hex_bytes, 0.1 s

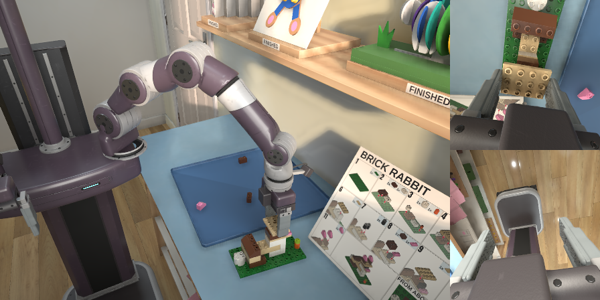R -463 482 486, 0 100 0, -90 0 -43, 94. L 105 627 649, 0 100 0, -31 0 95, 63. Base. Camera 742, -2 52 85, 100 5 0

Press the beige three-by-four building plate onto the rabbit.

8008008008008008000008037FD817800800800704800800800
